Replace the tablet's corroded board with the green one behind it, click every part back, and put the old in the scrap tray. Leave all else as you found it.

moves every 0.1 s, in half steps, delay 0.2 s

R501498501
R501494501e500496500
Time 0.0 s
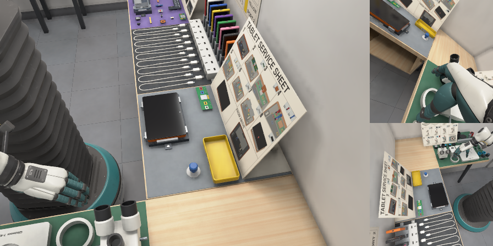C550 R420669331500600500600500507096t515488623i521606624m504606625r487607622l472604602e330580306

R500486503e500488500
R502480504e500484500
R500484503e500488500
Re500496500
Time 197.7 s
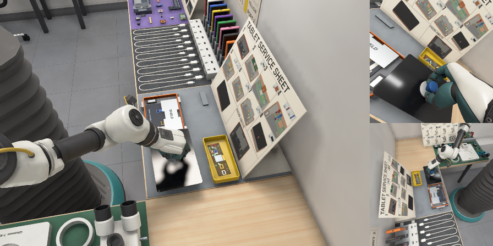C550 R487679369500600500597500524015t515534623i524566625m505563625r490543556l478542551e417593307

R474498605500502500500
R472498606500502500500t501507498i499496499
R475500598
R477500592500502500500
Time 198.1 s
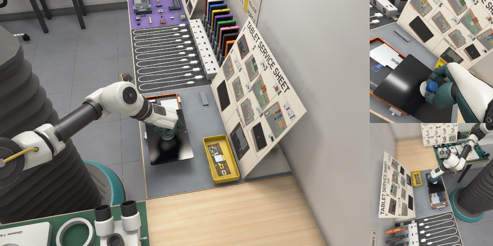C550 R481679391500600501598500522015t515534623i524566625m505563625r490543556l478542551e404617324

R481498579
R483498565
R486498549
R489498536
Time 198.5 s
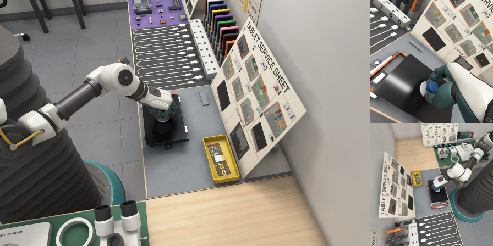C550 R477679408500600500598500521015t516534623i524566625m505563625r490543556l478542551e395630346

R496498520
R498496509
hold
hold
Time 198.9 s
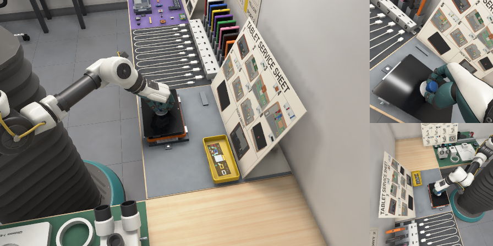C550 R475680414500600500598500521015t516534623i524566625m505563625r490543556l478542551e391633356

hold
R504502501495500517500
R510508501493500532500
R510508504494498524500
R504510501
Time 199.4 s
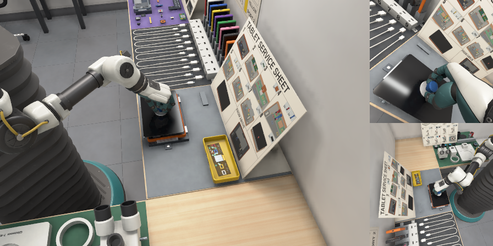C550 R475680414492600499597508521015t516534623i524566625m505563625r490543556l478542551e393633356

R506506502
R509500502
R506500502500500497500t501509497m501498499
R497504500501500493500
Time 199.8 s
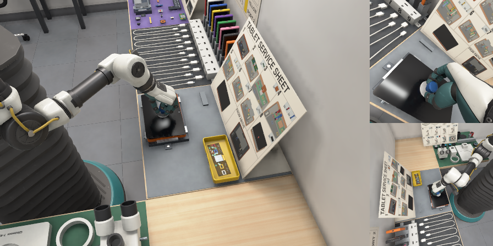C550 R477682415485599497596515522016t515533624i524566625m505563625r490543556l478542551e399632358

R492506501502500486500
R490506499503500481500
R492504501502500486500
hold
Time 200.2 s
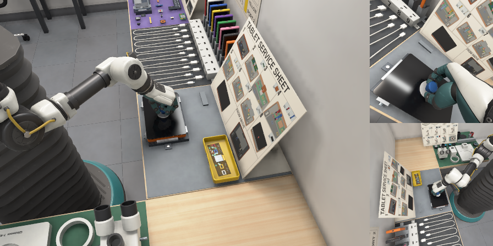C550 R477683415492600498597508522016t516533624i524566625m506563625r490543556l478542551e397632358

hold
R499498501
hold
R497500500501500493500t501514495i499493499m500495498l500500501
R493504499504502480500t502520493i499490498m500492497
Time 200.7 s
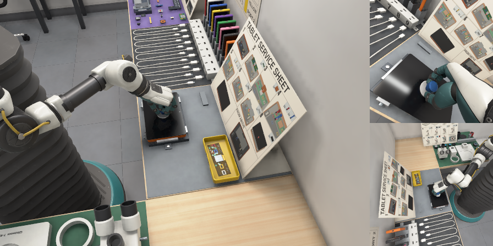C550 R477684415497600499598503522015t516534623i524566625m506563625r490543556l478542551e394633357

R489504498507502471500t502520492
R489506498508500467500i498489497m499490496l501500500
R489508498506500466500t501517493i497487496
R489508498506500463500i497486496m499488495
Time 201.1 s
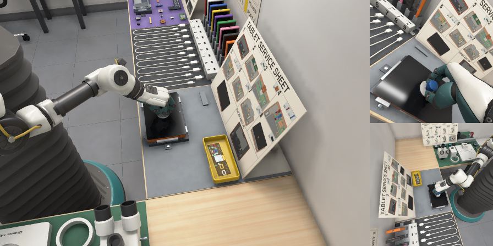C550 R476684414510599503597489521014t516537622i525568626m506565626r490543556l478542552e388633355

R489510498508500464500t501514495i497484495m500487494
R489510498506500466500
R490514499504500474500t501511497i497483495m500484493
R492520501502500486500
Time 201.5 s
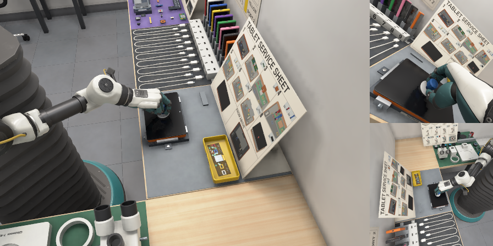C550 R475684414533594508592466520013t516540620i525571626m505567627r490543556l478542551e380632352

R496520502t501509498i497480494m500486494
Rt501511496i498482495m501486494
R500514500
R499504499
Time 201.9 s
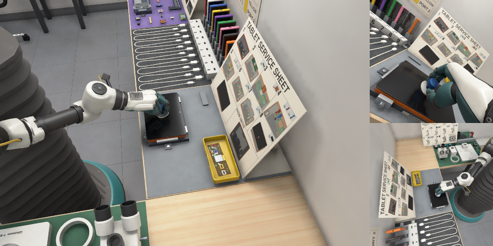C550 R474684414542590509588457519013t516542620i525572626m505567626r490543556l478542551e379632350

R499492499
R499482501
R499478501i496484496m500487495
Rt501516495i497488497m500491497
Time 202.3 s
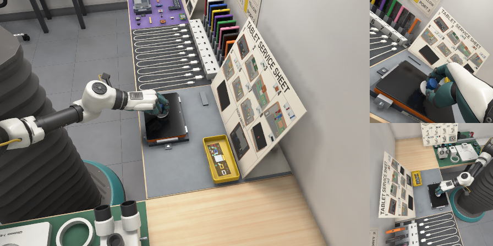C550 R474684414541591509589458519013t516539621i526569626m506566626r490543556l478542551e379632350

hold
Rt502518494i498491498m500493498
hold
hold
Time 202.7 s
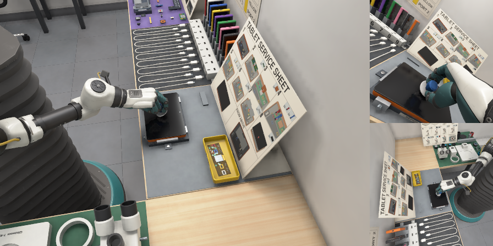C550 R474682414541591509589458519014t516536623i525567625m506563625r490543556l478542551e378632349

hold
hold
R503496503t501518492
hold
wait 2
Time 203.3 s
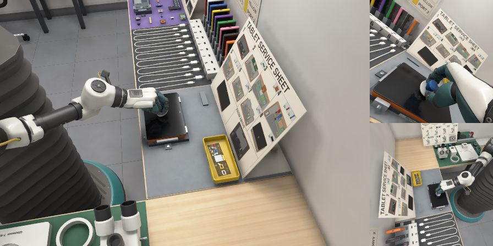C550 R474681414541591509589458519014t516537623i525568626m506564626r490543556l478542551e378632349

R507490493497504513500t501515494i498492498m500495498
R513482485493506529500t501512496i499493499m500496499
R523480475493510542500t500510496i499494499m500497499
R531488456493518547500t500509497i499494499
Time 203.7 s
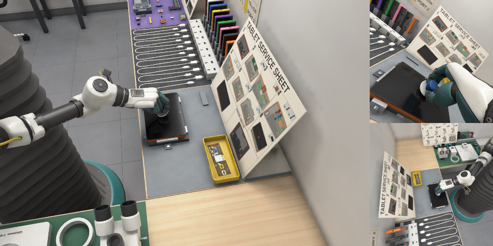C550 R475681413536593507591463518014t515537623i525568626m506564625r490543556l478542551e379632350

R543492434493524544500t500507497m500497499
R549494418496530534500t501507498i499495499m500497499
R553496408499532523500t501506498m500498499
R551496403499528510500
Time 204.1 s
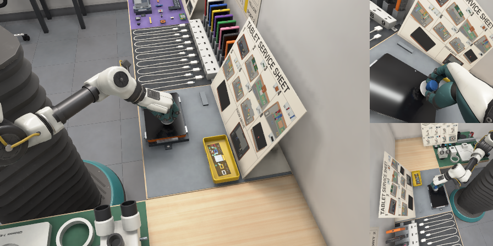C550 R481679401507600501600493506015t515536623i525568626m506565626r490543556l478542551e392630346

R551496401497518503500
R549496402t501506499
R550500405500502500500i499496499
R548506406
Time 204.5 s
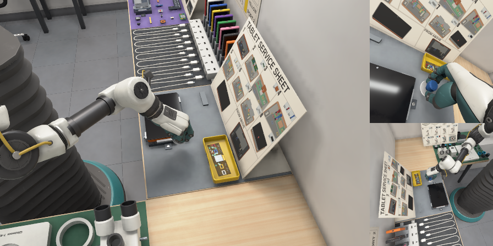C550 R492679381499600500599500490015t515536623i525568626m506565626r490543556l478542551e408620330

R539520425t501505498
R523540453
R510548480t501506498
R502542494
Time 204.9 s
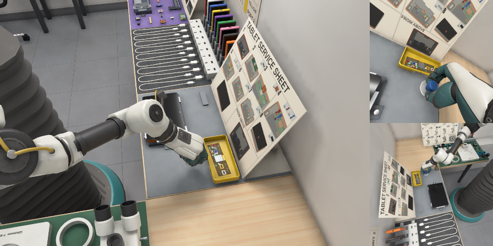C550 R501682364499600501599501490015t515536623i525568626m506565626r490543556l478542551e417606318

R499530501
R497522503
R500514503t500503499i499498500m500499500
R500504503t500500499i500499500m500499500
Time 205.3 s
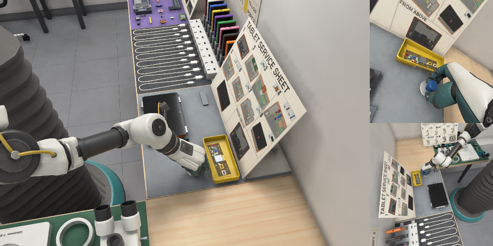C550 R501691362499600500599501490015t515536623i525568626m506565626r490543556l478542551e414612322

Rt500498500i500503500m500503500
Rt500496500i500505500m500505500
Rt500490501i500510500m500511500r500499502l500499501
Rt500488501i499510500m501511500r500500504l500498504
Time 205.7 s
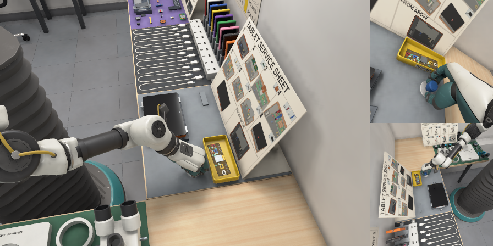C550 R502692362500600500599500490018t515533623i525568626m505565625r490543556l478542551e414613324

Ri499509500m501509500r500499505l500499503
Ri499502500m501506500r500499503l501499505
Ri500497500r500497504
Ri500496500m501503501r500498504l500499504
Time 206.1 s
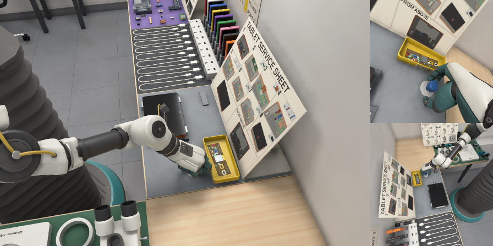C550 R502692362500600500599500490039t515522624i524578625m506574624r490542560l478540554e414613324

Ri500497500l500499502
Ri500498500m500499501l500500502
Rm499496500r500500502
Ri500498500
Rm500497500
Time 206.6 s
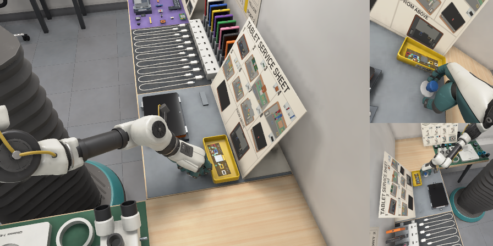C550 R502692362500600500599500490040t515521624i524574626m507577625r490540565l479539559e414613324

hold
R499496501m500498500
R499484501
R500466503t500495500i500504499m500504499
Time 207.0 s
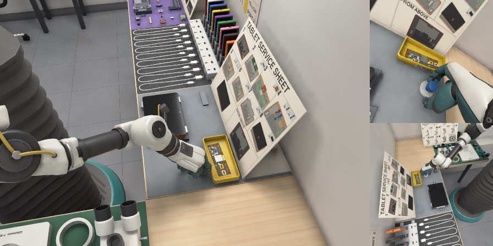C550 R502692362500600500599500490038t515521624i524573626m506574626r490540566l479539559e414613324

R498446514t500483500i500517500m500517500
R493434526t500472500i500528500m500528500
R486434552t501472499i500527500m500528500
R480442576
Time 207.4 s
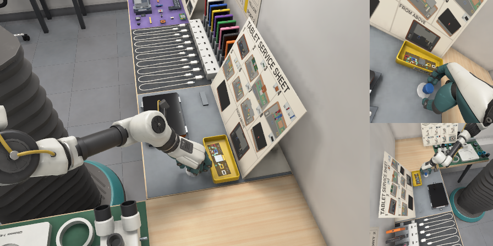C550 R501687363500600500599500489047t515516624i524577625m506578625r490540566l479539560e416610320

R476448594i500507498
R475452598
R475454598
R475456595i500501500
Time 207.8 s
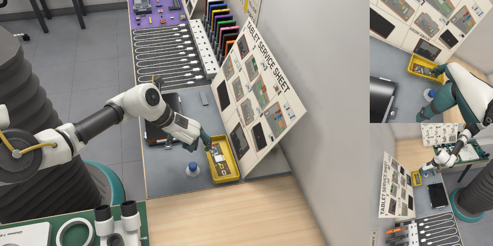C550 R498675376500600500599500490096t515489623i524604625m506606625r490540566l479539560e416611323

R474456592
R476456591
R479462581
R481468569
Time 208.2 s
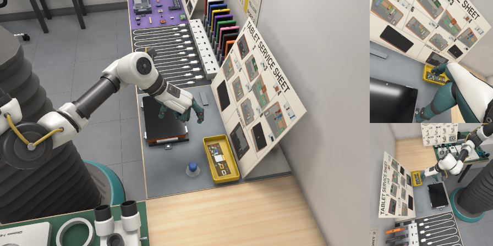C550 R493666396500600500599500490096t516488623i524606624m506606625r490540566l479539560e411624340

R486476552
R489482536
R494488519
hold
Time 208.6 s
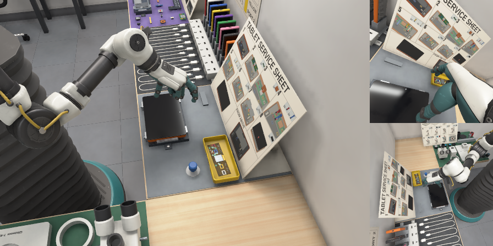C550 R489659410500600500599500490096t516488623i524606624m506606625r490540566l479539560e408630358

hold
hold
R497498503
hold
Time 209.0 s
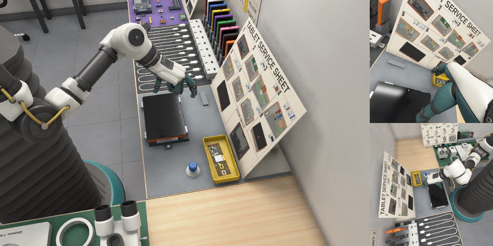C550 R489658412500600500599500490096t516488623i524606624m506606625r490540566l479539560e407631362

hold
hold
hold
hold
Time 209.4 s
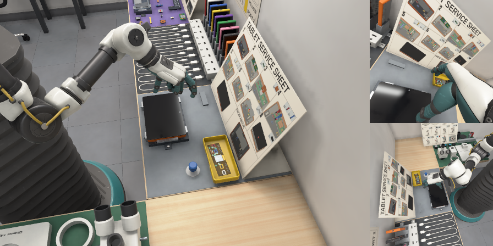C550 R489658412500600500599500490096t516488623i524606624m506606625r490540566l479539560e407631362

hold
hold
hold
hold
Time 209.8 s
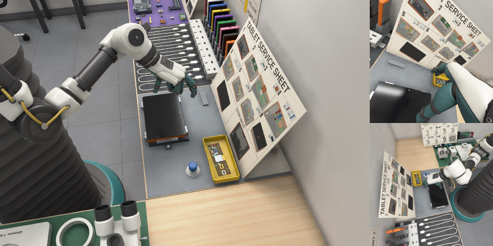C550 R489658412500600500599501490096t516488623i524606624m506606625r490540566l479539560e407631362

hold
hold
hold
hold
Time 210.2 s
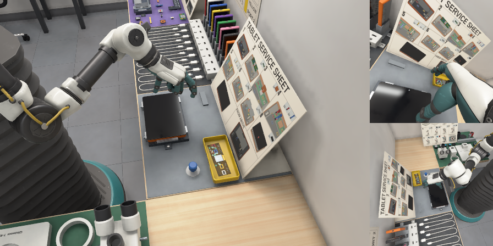C550 R489658412500600500599501490096t516488623i524606624m506606625r490540566l479539560e407631362

done
